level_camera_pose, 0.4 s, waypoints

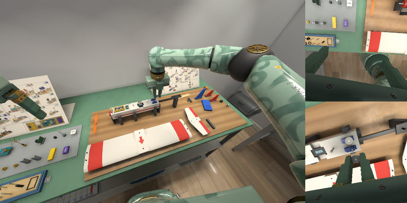R 26 386 417, 2 100 -1, 96 -2 26, 16. L -379 235 165, 0 100 0, 99 0 14, 110. Base. Head -8 46. Camera 565, 0 72 69, 100 0 0
R506597354502600499596498526016 L405559291500600500599500514110 B500500500 E500500

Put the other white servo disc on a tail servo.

R504600354501600499595499531000
